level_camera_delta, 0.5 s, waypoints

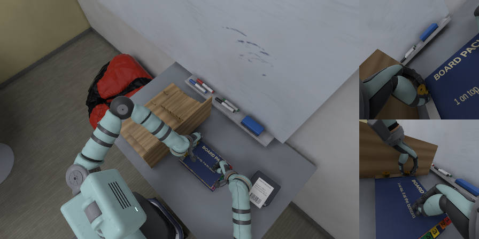R 88 1060 258, -49 87 6, 11 0 99, 0, tips 11 46 100, 18 39 104, 4 33 99. L 6 1049 392, 3 100 4, -61 5 -79, 27, tips 12 -19 104, 20 -59 105, 5 -59 105. Base. Camera 1872, -7 89 45, 100 8 0

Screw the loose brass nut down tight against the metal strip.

R501510499500500500501t505518489i498483490m500499501 L497501500500418500487t501493500i500506500m500506500 B500500500
